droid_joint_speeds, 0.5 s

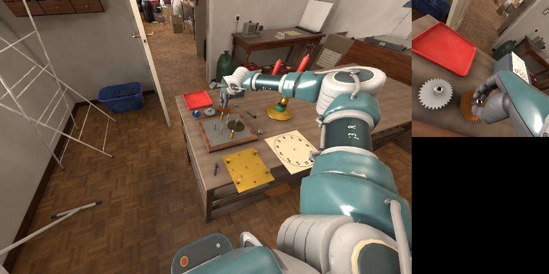R joints 102 53 -118 79 -106 44 -133, 675 -335 885, -1 1 -100, 98 -18 -1, 11, tips 15 31 125, 24 57 125, 7 58 126, -10 43 56, -22 41 51. Torso joints 636. Base. Head -20 50. Camera 126 -31 1353, 60 -22 -77, -34 -94 0

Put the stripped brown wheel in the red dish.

[0.00, 0.00, 0.00, 0.00, 0.00, 0.00, 0.00, 0.67, 0.000, -0.014, 0.000, 0.000, 0.021, 0.000, -0.001, 0.023, 0.000, 0.001, -0.004, 0.018, 0.001, -0.004, 0.015, 0.000, 0.000, 0.000, 0.000, 0.00, 0.00]
